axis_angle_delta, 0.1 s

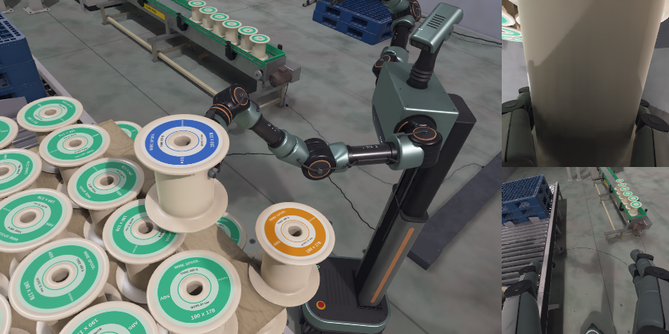R 353 -525 1575, 54 -55 -63, -76 -64 -9, 126, tips 0 -75 146, 12 74 147, -12 74 147. L 711 557 1583, 32 94 -7, -95 33 0, 119, tips 0 69 147, 12 -68 147, -12 -68 147. Camera 565 1143 2112, 1 -74 -67, -100 -7 6

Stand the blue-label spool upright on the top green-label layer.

right position: 0.0 0.0 0.0
left position: -1.2 5.1 0.0; rotation: 0.00 0.01 1.00 5.0; gripper: 10.5; thumb: 0.0 -2.8 0.5; index: 0.0 2.4 0.4; middle: 0.0 2.4 0.4
